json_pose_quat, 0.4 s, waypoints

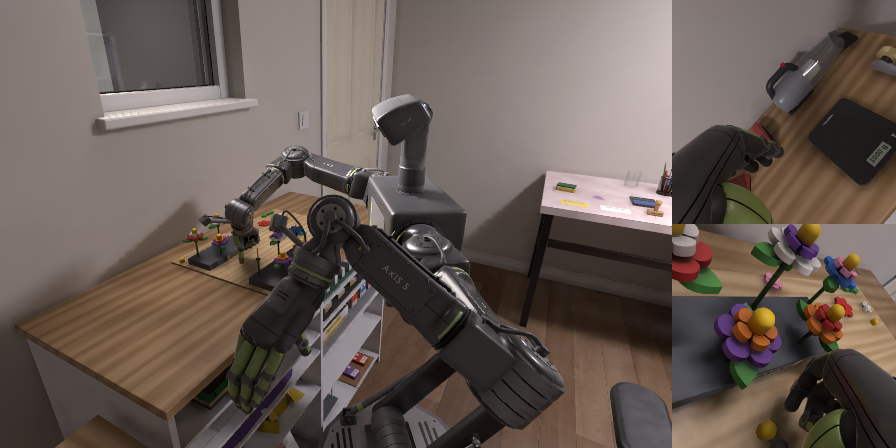R 476 -277 31, 0 0 -100, 4 -100 0, 14, tips 17 27 107, 17 67 108, 6 43 74, -10 40 66, -21 39 59. L 336 455 236, 0 0 -100, -77 -64 0, 96, tips 15 12 123, 21 -106 124, 4 -106 125, -13 -107 122, -28 -104 102. Base. Camera 297 882 637, -10 -91 -40, -99 10 1
{"right": {"position": [0.476, -0.277, 0.031], "rotation": [0.001, 1.000, 0.020, -0.001], "gripper": 0.014, "thumb": [0.017, 0.027, 0.107], "index": [0.017, 0.067, 0.108], "middle": [0.006, 0.043, 0.074], "ring": [-0.010, 0.040, 0.066], "little": [-0.021, 0.039, 0.059]}, "left": {"position": [0.336, 0.455, 0.236], "rotation": [0.001, -0.906, 0.424, 0.000], "gripper": 0.096, "thumb": [0.015, 0.012, 0.123], "index": [0.021, -0.106, 0.124], "middle": [0.004, -0.106, 0.125], "ring": [-0.013, -0.107, 0.122], "little": [-0.028, -0.104, 0.102]}, "base": [0.000, 0.000, 0.000]}

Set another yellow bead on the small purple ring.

{"right": {"position": [0.476, -0.277, 0.002], "gripper": 0.013, "thumb": [0.017, 0.026, 0.106], "middle": [0.006, 0.044, 0.075], "ring": [-0.011, 0.040, 0.066]}}
